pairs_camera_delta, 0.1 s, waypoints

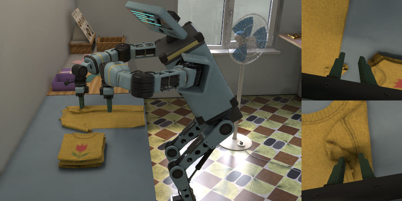R -405 28 1978, 0 95 33, -6 -33 94, 30. L -209 41 1713, 0 94 34, 6 34 -94, 31. Base. Camera 853, 0 -92 -40

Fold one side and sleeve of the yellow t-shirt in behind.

R: position x=+0 y=+0 z=+0 | L: position x=+0 y=-1 z=+1 rotation rx=+0.6 ry=+0.3 rz=+0.4 | base forward=+1 left=+0 turn_left=+0.0
